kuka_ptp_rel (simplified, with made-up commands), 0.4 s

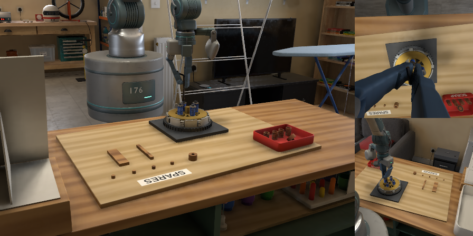R joints -5 26 126 0 29 27, 452 39 161, -1 0 -100, 39 92 0, 4. Torso joints 249. Base. Camera 1462 -563 431, -82 47 -32, 49 87 1

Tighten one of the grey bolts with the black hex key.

PTP_REL {A1 -0.34, A2 0.38, A3 -0.79, A4 -0.12, A5 0.07, A6 49.76}
GRIP(0.0)
